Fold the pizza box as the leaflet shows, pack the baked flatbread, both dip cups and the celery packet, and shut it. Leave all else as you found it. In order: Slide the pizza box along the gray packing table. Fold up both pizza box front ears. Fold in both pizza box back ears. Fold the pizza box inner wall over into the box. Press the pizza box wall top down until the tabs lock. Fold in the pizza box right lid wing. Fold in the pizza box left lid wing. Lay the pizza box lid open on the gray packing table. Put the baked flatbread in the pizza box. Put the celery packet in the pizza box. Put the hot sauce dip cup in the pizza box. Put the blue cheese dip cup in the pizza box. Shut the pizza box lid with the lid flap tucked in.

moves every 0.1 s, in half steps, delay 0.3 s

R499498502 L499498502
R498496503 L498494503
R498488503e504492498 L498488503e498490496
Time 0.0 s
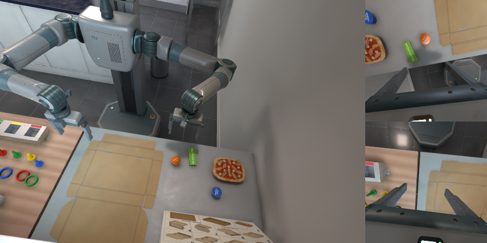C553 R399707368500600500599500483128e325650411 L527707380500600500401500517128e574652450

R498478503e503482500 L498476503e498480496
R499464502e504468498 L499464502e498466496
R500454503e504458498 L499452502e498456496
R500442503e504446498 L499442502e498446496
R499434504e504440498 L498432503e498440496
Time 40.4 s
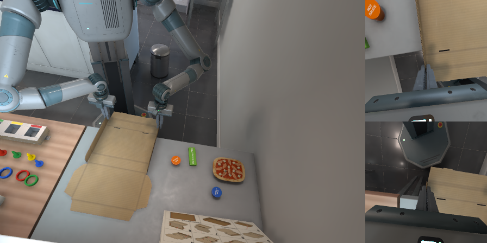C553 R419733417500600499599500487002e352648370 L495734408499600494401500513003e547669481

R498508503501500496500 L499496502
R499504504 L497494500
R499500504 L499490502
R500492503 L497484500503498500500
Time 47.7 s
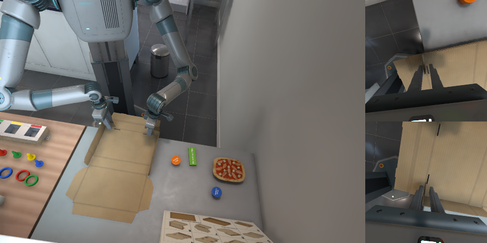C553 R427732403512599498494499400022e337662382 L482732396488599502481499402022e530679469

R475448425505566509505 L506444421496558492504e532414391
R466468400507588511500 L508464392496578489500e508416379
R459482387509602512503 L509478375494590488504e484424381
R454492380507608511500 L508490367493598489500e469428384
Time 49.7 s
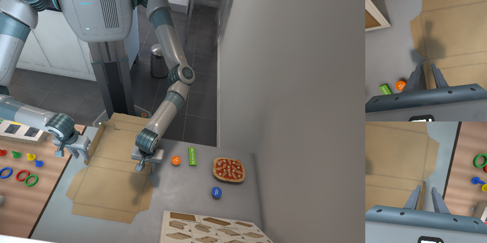C553 R408722348500600500401500513037e329656380 L486722338500600500401500513038e517644418

hold
R503498502 L502496504
hold
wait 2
L500498503
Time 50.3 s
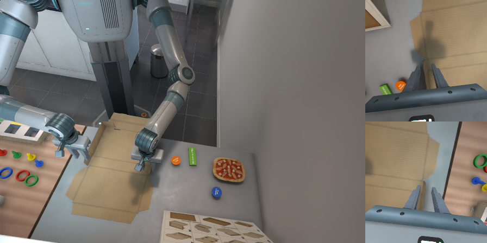C553 R408722348500600500401500513037e329656380 L486722338500600500401500513038e517644418

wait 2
R502508504 L500510503
R503522505500500500497 L502522504500500500497
R505542507 L503542505
R508556506 L506556505500502500500
R508556506 L506556505
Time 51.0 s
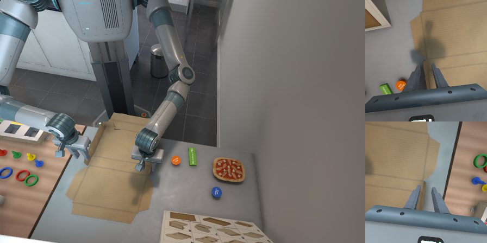C553 R408722348500600500401500513037e329656380 L487722338500600500401500513038e517644418

R506544505500500497465 L502544504500502503465
R508524503497500488500 L498524503500500513500
R508512503497502478500 L493512505501500521500
R499510504496500482500 L501510506501500518500
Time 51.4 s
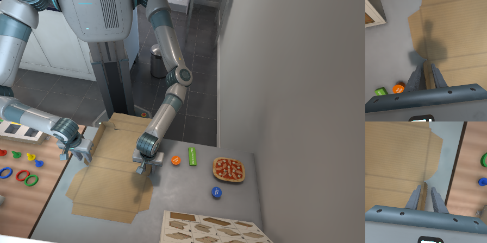C553 R409731349500600500401500513034e331659382 L487731339500600501401500513035e514647418

R502508504 L499508504
R502506504 L499506504
R502504504 L499504504
R502498504 L499498504
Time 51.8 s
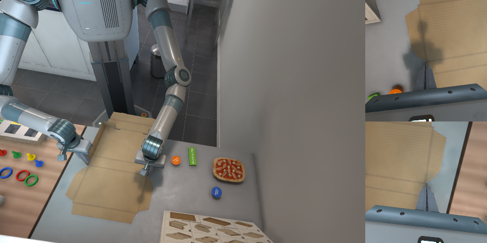C553 R410732349509600499401510514002e327660385 L487733338491600501401491513002e513648418

R502490504500498500500 L498492506499502502500
R509486505497480500500 L492486507496520502500
R518482504496458499500 L483484509495542503500e507488495
R523484506493436499500 L476484512493566502500
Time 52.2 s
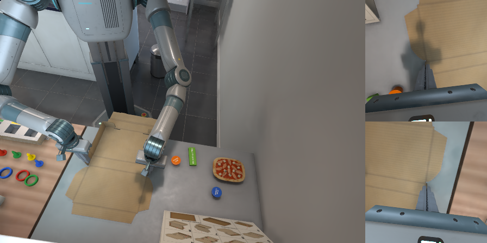C553 R410733349510599499401510513002e326660385 L487733338490599502401490514002e513648419

R529490508491422498500 L473488515492578504500
R533492510491412498500 L472492519492588504500
R533494516490406500500 L474494523489594504500
R532494520488400499500 L478496528489600504500
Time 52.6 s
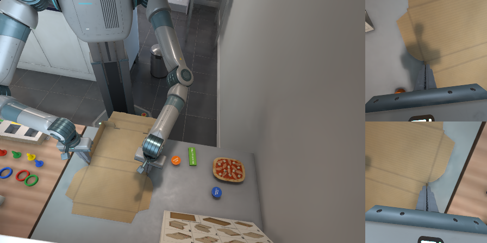C553 R412731349510599498401510494002e327659383 L485731339490599501406490532002e516647419

R529498528487394500500 L478496534488604506500
R525500533487390500500 L485498539488610503500
R520500536488388503500 L490500543488612503500e529494512
R515502540488386503500 L497502543486614502500e531492512
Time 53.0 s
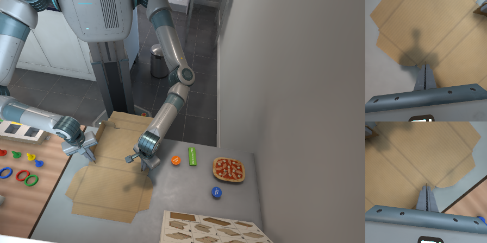C553 R418730351511599498417508444002e330655380 L480730342489599502435491576002e518647420

R509502540488386503500 L502504542486614502500e533490513
R502504542488388503500 L511504541487612500500
R497504543489390504500 L515504540487610500500
R491508541490394510500e513470477 L520506536488606493500
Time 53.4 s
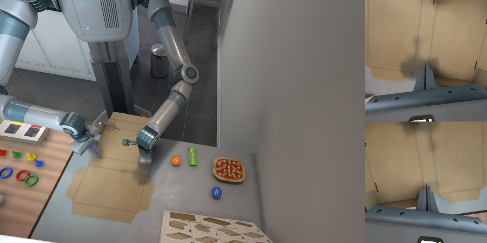C553 R422730356512599498466502406002e331652377 L477730349487599501493498600002e523647423

R487510536492398517500 L523510533489602489500
R485510532495404519500 L525510527491596483500
R482510526497410520500 L526510523492590484500
R480508522496418515500 L525508517493582487500
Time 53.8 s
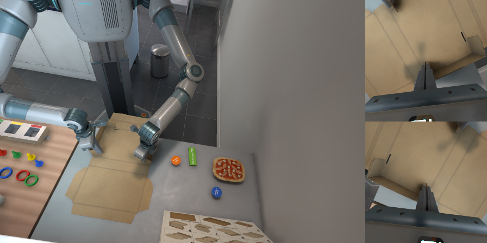C553 R422731363512599499529495404002e331648374 L479731355488599502553505584002e529645426

R479506517497428510500 L524508511496572492500
R484506510498450506500 L518506506497548495500
R491504505498474503500 L510506503497526498500
hold
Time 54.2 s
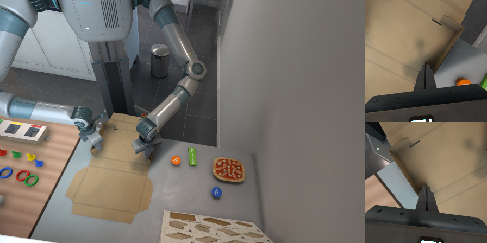C553 R420732367502600501574499433002e336643370 L483732359498600501589502545002e531642425

hold
hold
hold
hold
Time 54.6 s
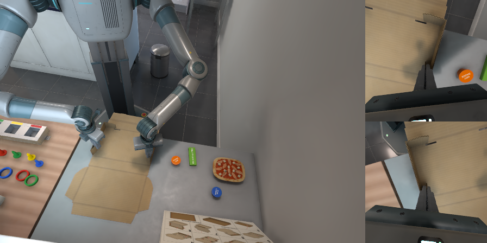C553 R418732369500600502587500450002e336641369 L485732360500600501597500525002e532641425

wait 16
R504504495496522499500 L494506498497476500500
R510504490497546498500 L487504495498452503500
R514504483498572493500 L477504490501428508500e484516498
R514502475500588487500 L474502485502412514500
R511500470501598483500 L473500479505402517500
R506500467504602482500 L474500475508398516500
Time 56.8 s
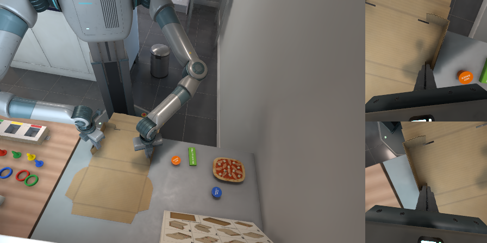C553 R419732368501600501582500443002e336642369 L484732359500600501594500534002e531642425

R503502464505602487500 L477502472510398513500
R497504465509600492500 L481504470511400506500
R493506467510592497500 L484506472510408503500
R491508470508580499520 L487508475510420500520
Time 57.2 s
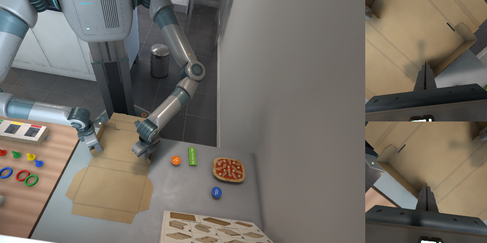C553 R422732364509600500544495410002e332646373 L480732356492600501566504575002e529644425

R489508481506554502500 L492508484506446502500
R495506491503530500500
hold
hold
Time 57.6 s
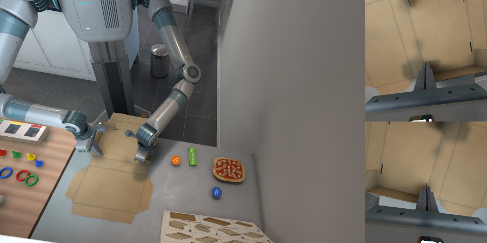C553 R422732358512599499493500400013e331650376 L477732351489599502519500598010e524647424

hold
L499498502
hold
hold
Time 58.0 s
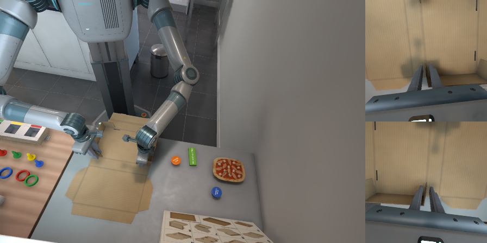C553 R421732357512599499480501402022e330651377 L476733350488599502506499600022e523648423

hold
R500482503 L500484503
R500466503500498500500 L501466506
R498444506499488502500 L503442512498500499500e527474501
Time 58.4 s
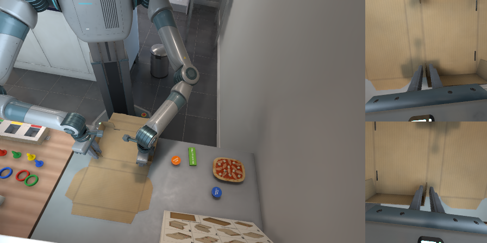C553 R421733357512599499480501402022e330651377 L476733350488599502506499600022e523648423

R496434512499474502503 L506428528496500499505e545470510
R492442524498448503500 L512430553490500497500
R487460536496424505505 L517444582485502496507
R484478543494402508500 L523464610478502496500
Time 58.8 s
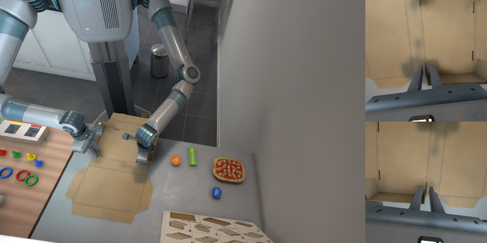C553 R421728357512599499482501402022e330650376 L476729350488599501506499600022e525646424

R481490546494390508503 L527478628475504496505
R480496548494382508500 L528488636475504496500
R480498548494380508500 L528488639474504495504
R479500550494380508500e510468480 L526490639475504493500
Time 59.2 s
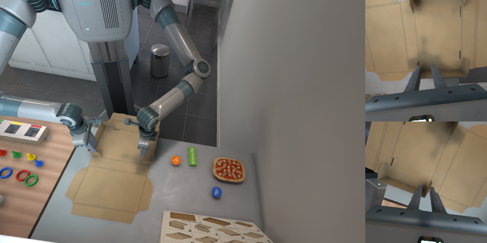C553 R419721362510599500519499402027e328644373 L479719361490599493507507599032e538643432

R479502547494384508503 L526492639474504495503
R481512541494400508500 L521504636472504496500
R486524535497418508500 L517518630471502498500
R492540524498446506500 L507538625467502500500
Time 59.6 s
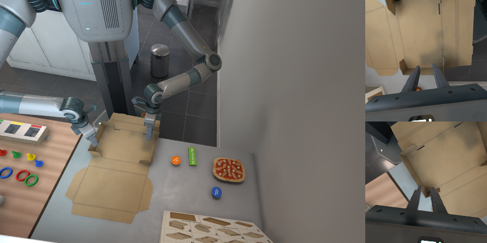C553 R416720369505600502576497435030e328639370 L484717383493597478510523597041e554646452

R495550513499468502500 L497554617465502503500
R498548506 L492568613462500503500
R499538502500496500467 L489572611461500505500
R502520501 L489574608461500505500
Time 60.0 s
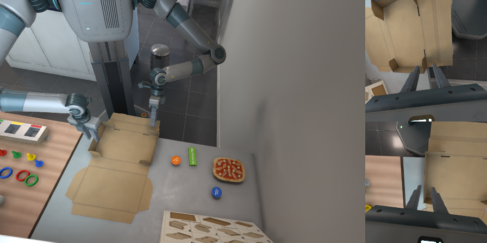C553 R413724375500600500598500481033e330637368 L487719405495592462511539592044e562649475

R502508501 L488574600464502504500
R502506501 L489574575469502504500
R504506501 L489568547475502503500e472526565
L490556515
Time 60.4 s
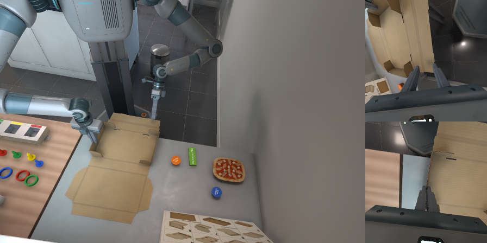C553 R413730376500600500599500487002e332640369 L486731423492582443510558581044e562655502

R504506501 L492540497492500501500
hold
L499508494
hold
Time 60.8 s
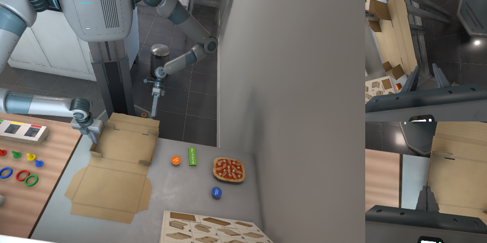C553 R414730376499600500599501487002e333640369 L484743433490572431509570571044e558659517

hold
hold
hold
L498498499
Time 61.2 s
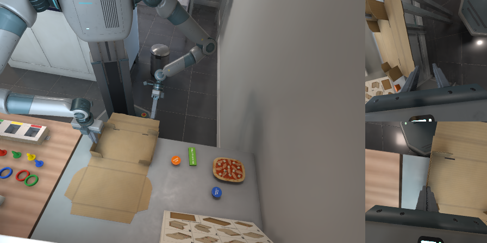C553 R414730376499600500599501487002e333640369 L484745432490571430509570570044e557661516

L500498497
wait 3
L498504496
L495508491
L494514482
L492518478
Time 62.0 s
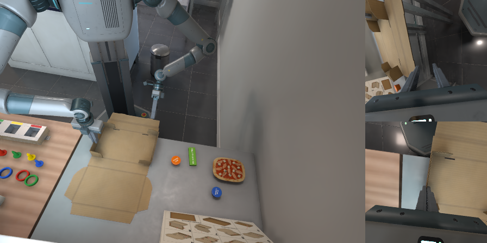C553 R414730376499600500599501487002e333640369 L484745432490571430509570570044e557661516

L492520478
L492512484
L495490491
L498466493500500500503
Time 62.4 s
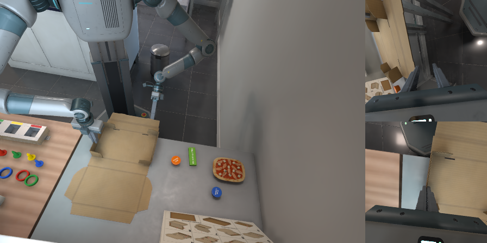C553 R414730376499600500599501487002e333640369 L483747429490571430509571570044e556662514

R501506498 L497448490
R501506496 L497442485
R499506492 L493442477
R497506490 L492442471498500499503
